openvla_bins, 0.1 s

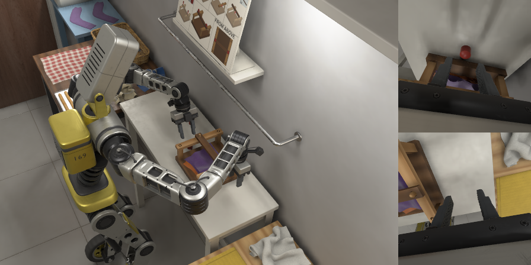R 137 176 1709, -1 71 70, 47 63 -62, 46. L -50 5 2004, 15 88 45, 87 -33 36, 46. Base. Camera 1485, 1 -71 -70

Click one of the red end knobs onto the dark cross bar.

128 128 128 128 128 128 107 128 131 130 128 128 128 107 128 128 128
